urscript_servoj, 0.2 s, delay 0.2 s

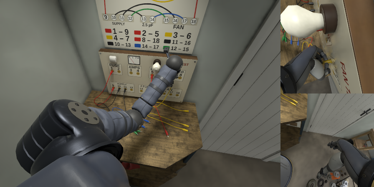R joints -9 4 -6 139 0 -101 1, 358 -195 160, -13 -6 -99, 99 10 -14, 96, tips 15 -12 123, 21 106 124, 4 106 125, -13 107 122, -28 104 102. L joints 34 14 3 90 -2 -102 144, 642 378 243, 80 -8 -59, 46 -54 70, 0, tips 15 -37 105, 18 -58 108, 6 -45 63, -10 -43 56, -22 -42 51. Torso joints 815. Base. Head 49 46. Camera 99 57 729, 46 53 -71, 76 -65 0
servoj([-0.1619, 0.0669, -0.1068, 2.4265, 0.0008, -1.7556, 0.0099]) # right
rq_move(0) # right
set_thumb([0.015, -0.012, 0.123]) # right
set_index([0.021, 0.106, 0.124]) # right
set_middle([0.004, 0.106, 0.125]) # right
set_ring([-0.013, 0.107, 0.122]) # right
set_little([-0.028, 0.104, 0.102]) # right
servoj([0.5982, 0.2433, 0.0565, 1.5676, -0.0347, -1.7719, 2.5056]) # left
rq_move(255) # left
set_thumb([0.015, -0.037, 0.105]) # left
set_index([0.018, -0.058, 0.108]) # left
set_middle([0.006, -0.045, 0.063]) # left
set_ring([-0.010, -0.043, 0.056]) # left
set_little([-0.022, -0.042, 0.051]) # left
set_torso([0.815])
set_base([0.000, 0.000, 0.0000])
set_head([0.8596, 0.7987])

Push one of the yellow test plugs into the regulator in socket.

servoj([-0.1535, 0.0637, -0.1158, 2.4183, -0.0081, -1.7588, 0.0123]) # right
servoj([0.6051, 0.2475, 0.0601, 1.5515, -0.0360, -1.7548, 2.4998]) # left
set_thumb([0.021, -0.057, 0.093]) # left
set_index([0.023, -0.037, 0.094]) # left
set_ring([-0.010, -0.044, 0.056]) # left
set_base([0.000, 0.000, 0.0007])
set_head([0.8572, 0.7983])
